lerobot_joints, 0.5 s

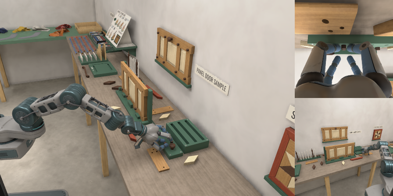R joints 14 1 58 71 -24 -1 -64, 899 -82 53, 79 21 -57, 21 79 58, 34, tips 0 -26 157, 26 0 157, 0 27 158, -28 0 158. Torso joints 594. Base. Camera 670 -1103 888, 10 87 -49, 99 -11 2
{"j1.pos": 14.3, "j2.pos": 0.8, "j3.pos": 58.2, "j4.pos": 71.3, "j5.pos": -24.2, "j6.pos": -0.5, "j7.pos": -63.7, "grip.pos": 21, "thumb_x.pos": 0.0, "thumb_y.pos": -26.1, "thumb_z.pos": 156.9, "index_x.pos": 25.9, "index_y.pos": 0.0, "index_z.pos": 156.9, "middle_x.pos": 0.0, "middle_y.pos": 27.4, "middle_z.pos": 157.7, "ring_x.pos": -27.8, "ring_y.pos": 0.0, "ring_z.pos": 157.5, "t1.pos": 593.7, "forward.pos": 0.0, "left.pos": 0.0, "turn_left.pos": 0.0}

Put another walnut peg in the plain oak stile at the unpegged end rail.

{"j1.pos": 14.4, "j2.pos": 0.8, "j3.pos": 58.5, "j4.pos": 71.3, "j5.pos": -24.2, "j6.pos": -0.8, "j7.pos": -63.9, "grip.pos": 11, "thumb_x.pos": 0.0, "thumb_y.pos": -18.9, "thumb_z.pos": 155.9, "index_x.pos": 18.3, "index_y.pos": 0.0, "index_z.pos": 155.4, "middle_x.pos": 0.0, "middle_y.pos": 17.3, "middle_z.pos": 155.7, "ring_x.pos": -16.9, "ring_y.pos": 0.0, "ring_z.pos": 155.6, "t1.pos": 593.5, "forward.pos": 0.1, "left.pos": 0.0, "turn_left.pos": 0.0}
